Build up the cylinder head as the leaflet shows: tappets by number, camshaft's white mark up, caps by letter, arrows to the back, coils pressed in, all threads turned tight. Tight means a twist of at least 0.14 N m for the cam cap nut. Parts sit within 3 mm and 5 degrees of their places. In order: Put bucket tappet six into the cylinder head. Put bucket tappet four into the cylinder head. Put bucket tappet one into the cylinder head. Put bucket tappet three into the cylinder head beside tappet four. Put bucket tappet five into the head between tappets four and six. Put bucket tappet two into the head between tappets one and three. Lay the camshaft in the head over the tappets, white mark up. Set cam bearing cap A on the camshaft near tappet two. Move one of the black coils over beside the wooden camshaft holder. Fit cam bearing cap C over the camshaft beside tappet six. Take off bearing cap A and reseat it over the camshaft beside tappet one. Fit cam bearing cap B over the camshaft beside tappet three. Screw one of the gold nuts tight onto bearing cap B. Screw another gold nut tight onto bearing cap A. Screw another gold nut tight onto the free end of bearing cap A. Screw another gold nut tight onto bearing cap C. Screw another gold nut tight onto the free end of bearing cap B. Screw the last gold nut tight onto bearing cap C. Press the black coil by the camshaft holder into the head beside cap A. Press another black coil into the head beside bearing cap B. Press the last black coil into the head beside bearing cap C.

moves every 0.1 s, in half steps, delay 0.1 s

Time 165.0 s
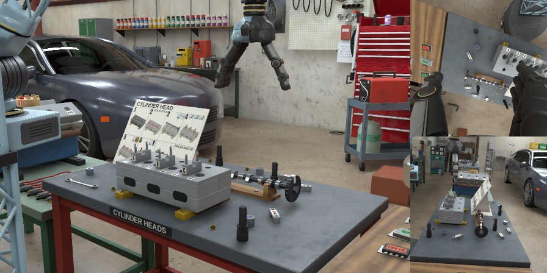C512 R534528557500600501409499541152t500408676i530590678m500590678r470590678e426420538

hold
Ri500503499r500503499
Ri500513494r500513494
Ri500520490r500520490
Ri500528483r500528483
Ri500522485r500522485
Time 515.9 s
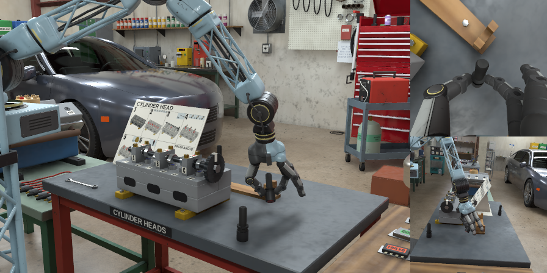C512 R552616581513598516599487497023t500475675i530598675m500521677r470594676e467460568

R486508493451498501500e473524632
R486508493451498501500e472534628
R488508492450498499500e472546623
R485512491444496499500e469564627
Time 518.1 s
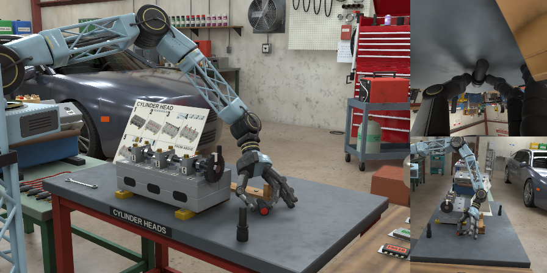C512 R545625575514576437599491511027t500473675i530598675m500524678r470594676e455489623

Rt500494500i500504498m500505499r500504498
Rt500489501i500510495m500511500r500515492
Rt500486501i500520487m500514501r500517491
Rt500490501r500521487
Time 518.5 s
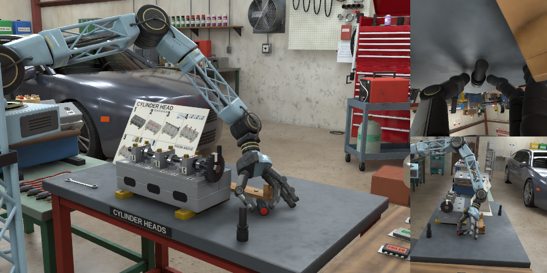C512 R545625575514576437599491511040t500467675i530605672m500531677r470603672e455489623

Rt500492500i500511492r500517488
Rt500494500i500510492r500512491
Rt500494500i500507494r500507494
hold
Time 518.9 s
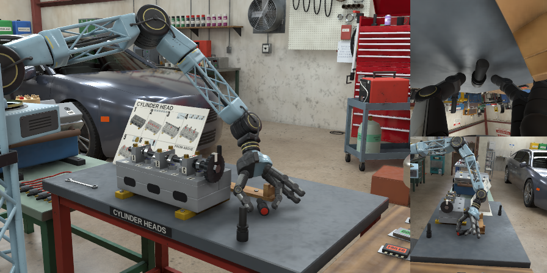C512 R545625575514576437599491511056t500459675i530621660m500538678r470622659e455489623

Ri500502498
R500498500t500497501
R499496498510498503500t500498501i500501499
R500494496525498503500t500500501
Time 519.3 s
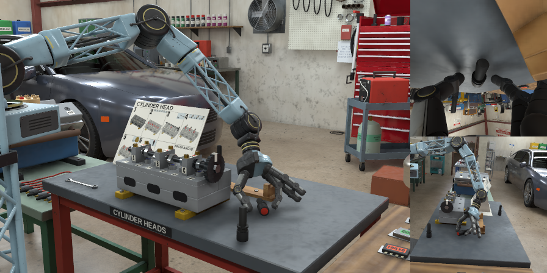C512 R545625575514577438599491511059t500456676i530624658m500538678r470624657e455489623

R501492491540498503500t500502500e527420413
R501490491547496505500t500504500e529416396
R501488491550496506500e530422382
R501490491548496506500e530436376
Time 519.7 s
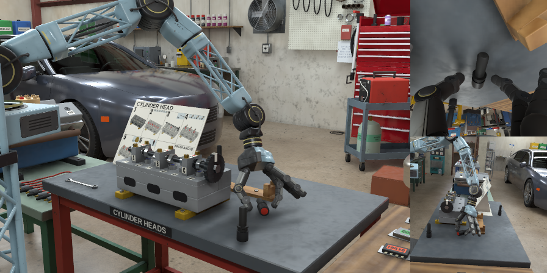C512 R545624574512590458599491511058t500457676i530624657m500538678r470624657e459475608

R503492490543496506500e529450374
R501494491541496505500e527464370
R503492492541496505500e524472367
R502494488541498505500e523484365
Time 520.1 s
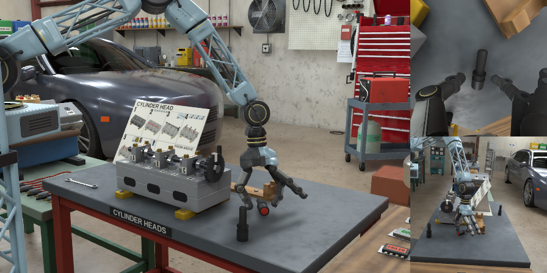C512 R545623573509599491599492512056t500459676i530625657m500538678r470624657e465464584

R502498488541498505500e519496367
R502500488541496505500e517508370
R501500487543496504500e515518373
R502500484545496505500e515530371
